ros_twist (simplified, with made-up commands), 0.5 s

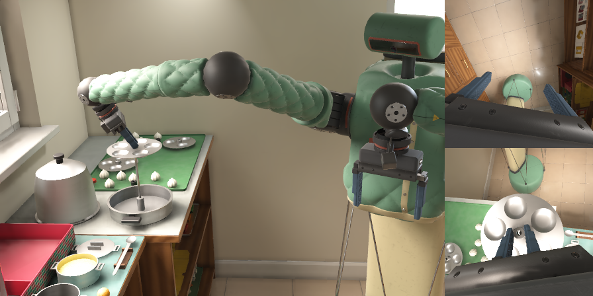R 488 -728 247, -36 36 -86, 70 72 1, 23. L 686 132 323, 0 0 -100, 0 -100 0, 110. Base. Camera 1647 388 830, -77 -52 -36, -54 84 -5

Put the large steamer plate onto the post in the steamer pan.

right_twist: {linear: {x: 0.001, y: -0.001, z: -0.037}, angular: {x: 0.00, y: 0.00, z: 0.00}}
right_gripper: {position: 0.000}
left_twist: {linear: {x: 0.000, y: 0.000, z: 0.000}, angular: {x: 0.00, y: 0.00, z: 0.00}}
left_gripper: {position: 0.110}
cmd_vel: {linear: {x: 0.000, y: 0.000}, angular: {z: 0.000}}
